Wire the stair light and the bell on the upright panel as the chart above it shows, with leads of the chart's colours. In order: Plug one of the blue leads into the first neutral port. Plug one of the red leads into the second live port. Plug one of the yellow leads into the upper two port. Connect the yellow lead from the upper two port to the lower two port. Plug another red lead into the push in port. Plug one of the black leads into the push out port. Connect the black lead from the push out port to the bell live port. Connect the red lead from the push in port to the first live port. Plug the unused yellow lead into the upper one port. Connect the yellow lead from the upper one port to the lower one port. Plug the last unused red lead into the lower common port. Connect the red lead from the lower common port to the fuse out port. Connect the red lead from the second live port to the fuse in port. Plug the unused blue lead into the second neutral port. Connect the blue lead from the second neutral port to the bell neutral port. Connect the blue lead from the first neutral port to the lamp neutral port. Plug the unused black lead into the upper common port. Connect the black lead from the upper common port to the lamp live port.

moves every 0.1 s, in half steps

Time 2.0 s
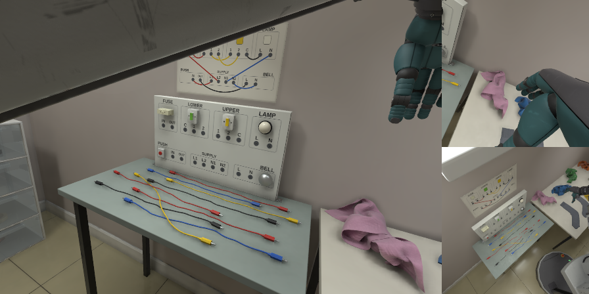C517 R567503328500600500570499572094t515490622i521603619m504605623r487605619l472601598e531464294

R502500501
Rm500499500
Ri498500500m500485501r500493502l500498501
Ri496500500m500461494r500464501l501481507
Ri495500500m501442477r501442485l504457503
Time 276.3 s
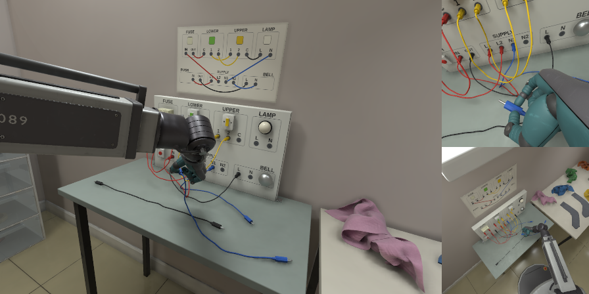C517 R471567395432566531566538565000t517536604i519559605m507533571r492529565l483531557e467523346

R557502511492534515500
R556504513493534512500
R552504516493534512500
R549506519493534512500
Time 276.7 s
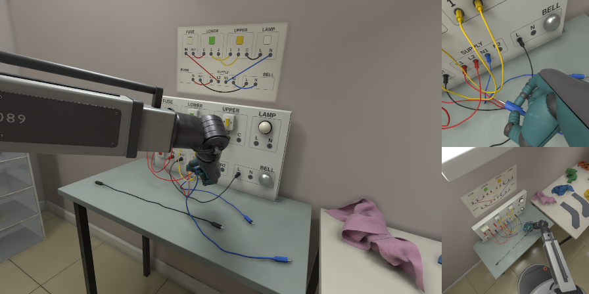C517 R483567398435561545576549544000t517536604i519559605m507533573r492529566l483531559e474523348

R546508524493534512500i501494496
R543510527492534515500i501495497
R542512530492534515500i501494496
R538514533493534512500t500505498i501493496m500500499r500500498l501500500
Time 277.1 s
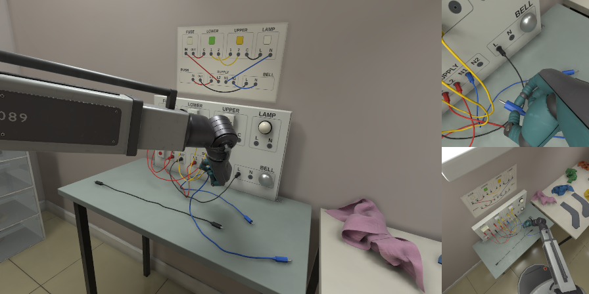C517 R493569405441557558578559521000t517536604i519559604m507533573r492529566l483531559e479523354

R535514536493534512500t501506497m500500498r500500497
R530516541491534513500i502492496l500500499
R525520545491534513500t501507496i502491495m500500498
R521522550494534514500t501508496
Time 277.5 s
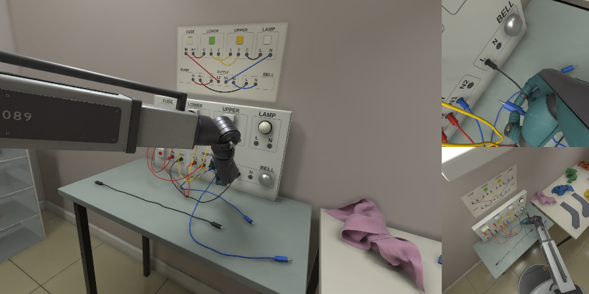C517 R500573414452555568574567498000t517536604i519559604m507533571r492529565l483531557e482525363

R516526556495530512500l501500500
R509532566496522509500
R501534570497514505500t502505498i501493496m500500499r500500498
R494534566t501504498i500494497
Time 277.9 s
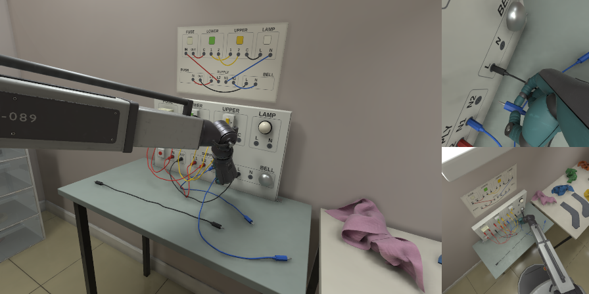C517 R502579428460554574567572483000t517536604i519559604m507533570r492529564l483531557e483530377

R490530553498502501500i501493496
R490522536t501506497
R494514523t501504498i501494497
R499506511t501503498i500495497m500500502r499501500l501500502
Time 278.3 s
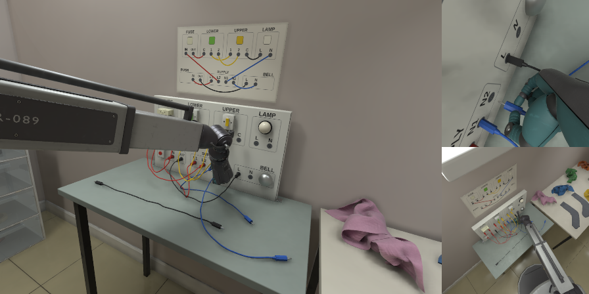C517 R500584437460555574566573482000t517536604i519559604m507533570r492529564l483531557e481534385

Rm500500503
Ri501495497r499501501l501500503
Rm500500502
R502500501500502500500
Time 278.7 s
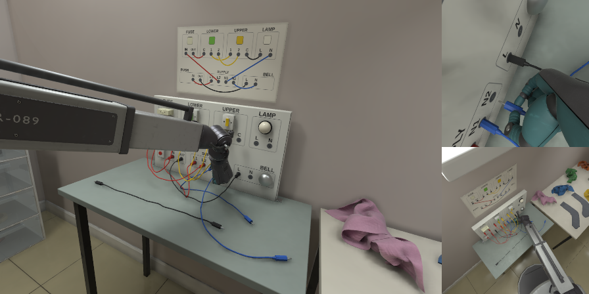C517 R500584437461555574567572482000t517536604i519559605m507532572r492530566l483531558e481534386

R504500505496506501500
R503500510491510505500
R503500512493508504500
R507500509
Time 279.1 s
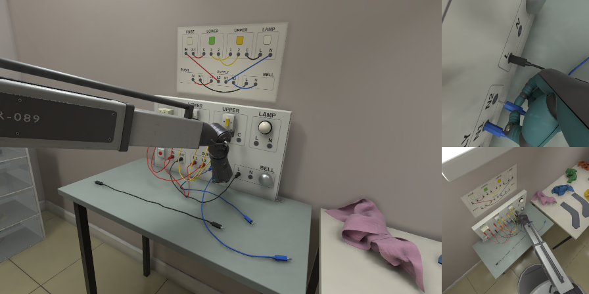C517 R500584439463557574564573476000t517536604i519559605m507532573r492530566l483531559e481533389

R506500507
R506500507
R504500505
hold
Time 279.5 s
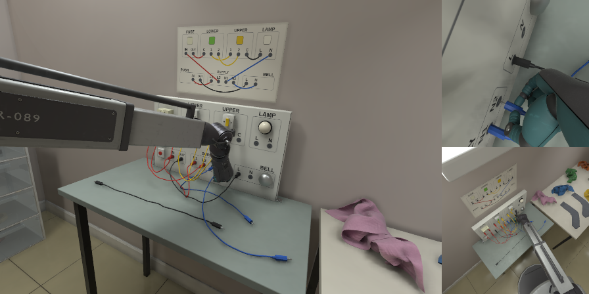C517 R501584441464557574564573475000t517536604i519559604m507532573r492530566l483531559e482533391

hold
R504498501t501504498i502494496m500501501l501500502
R507496502t501507497i502491495l501500501
R508496506t501508496i502490494m500500499r500500497l501500500
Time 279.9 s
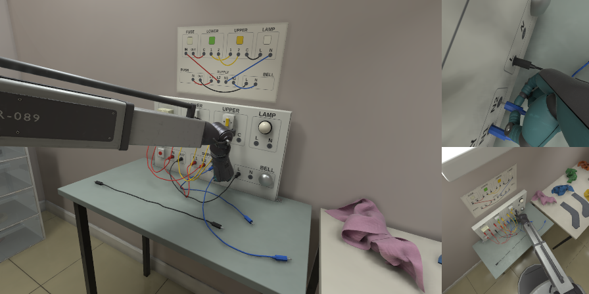C517 R502584441464557574564573475000t517536604i520559604m507533573r492530566l483531559e483533391

R507500510t502509495i502489493m500500498l501500499
R507500510t502511494i502488492m500499497
R504500507t503513493i501487492
Rt503515491i498486491l501500500
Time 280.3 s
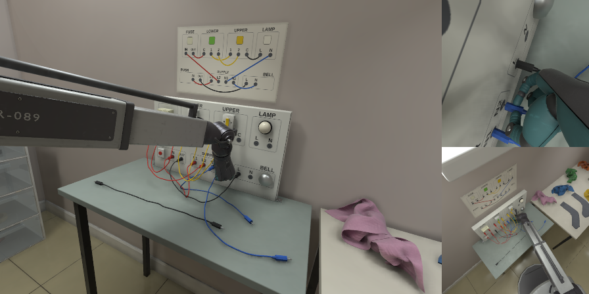C517 R503584442464557574564573475000t515537604i520558603m507532571r492529565l483530557e484533392

Rt504516490i502485490m500500499
Rt504517489i503484490r500500498
Rt504516490i503485490m500501500r500500499l500500501
R501500504t503510495i501491495m500501506r499500503l500500502
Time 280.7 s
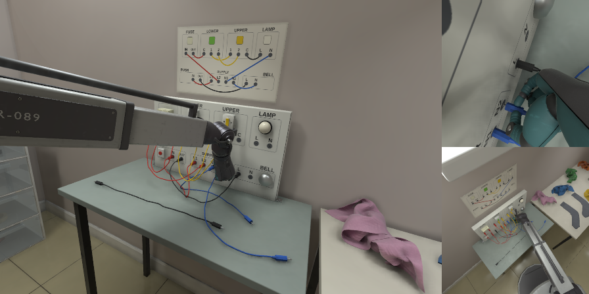C517 R503584442464557574564573475000t515537604i520557603m507532570r492529564l483530557e484533392

Rt503501500i500500499m499502513r499501507l500501507
Rt502496501i499504501m499503514r499502512l500501509
R498502501t502496501i499505501
R497504497t501496501m500502506r500501507
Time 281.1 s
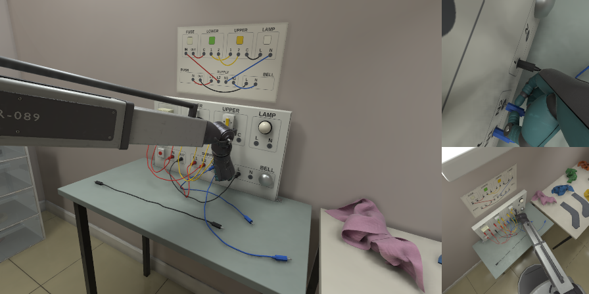C517 R503584442464557574564573475000t517534605i519561604m506535584r491531575l482531565e483533392

R495504489t500499500i499502501l500501505
R491506484t500500499
R489508482t500504499i500498500
R491506484t500506499i501495499
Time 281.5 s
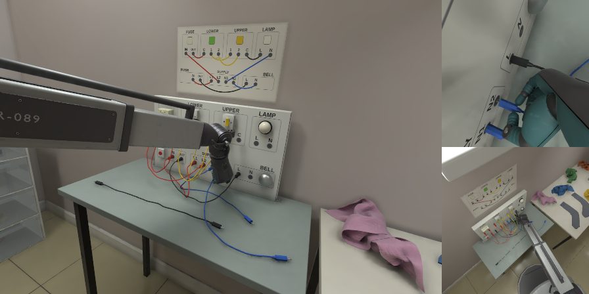C517 R501585439464557574564573475001t518534604i518563605m506536587r492531578l482532570e481534389

R495504489t500505500
Ri501495499
R502500501t500501500i501495499
Rt500496500
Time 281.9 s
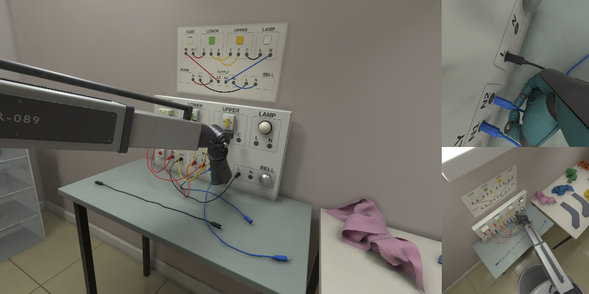C517 R500586438464557574564573475000t517538604i519557604m506536587r492531578l482532570e481534388

Rt500499499i500498499
Rt501506496i501494496m500499497r500500497l500500499
R501500502t502512493i502490493m500498496r500499496l501499496
Rt502513492i503489492m500498496r500499496l502499496
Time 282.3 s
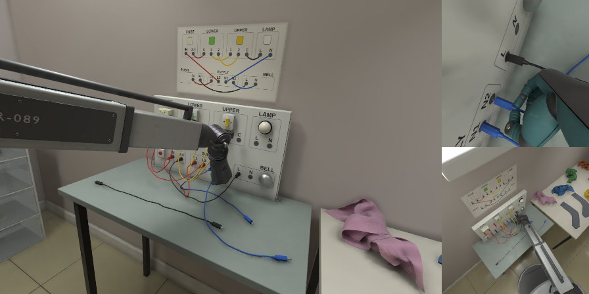C517 R500586438464557574564573475000t517538603i520554602m506535585r492531577l482532568e481534388

R503500503i502489492m500498496r500499496l502500496
R504498505t502512494m500498496r500499496l502500496
R503498510m500498496r500499496l501499496
R504498513m500499496r500499496l501499496
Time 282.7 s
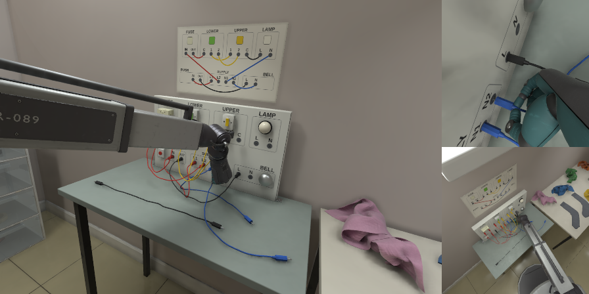C517 R500585439464557574564573475000t517539603i520554602m506533580r492530572l484531563e481534389

R504498515m500499496r500499496l500499496
R505498517m501499496r500499496
R507498517m501499496r500499496l500500498
R506500515m500500496r500499496
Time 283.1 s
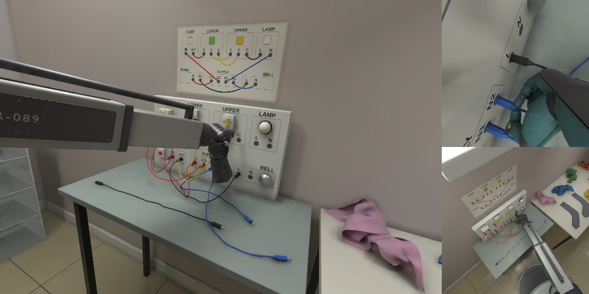C517 R500585440464557574564573475000t517539602i520554602m507531575r492528568l484530559e481534390

hold
R504500513m500500497r500500497l500501499
hold
Rm500501498r500500497
hold
R503498510i502489493r500501499
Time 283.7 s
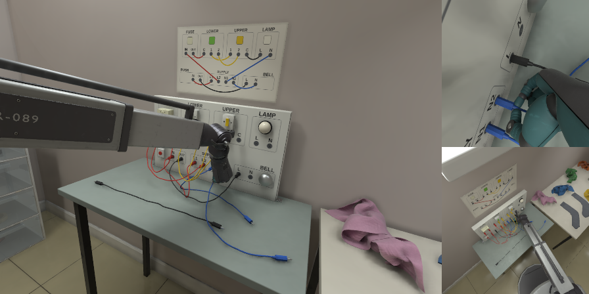C517 R501585440464557574564573475000t517539602i520555602m507532571r492528565l483531557e482534390

R498498501t502504498i501496498m500501505r500500502l500500502
R496498495t501496502i499506502m500501511r499502509l500501507
R496498495t500491502i498510502m500502510l499501512
R498498492t499491502i497511502m499503509l499501511
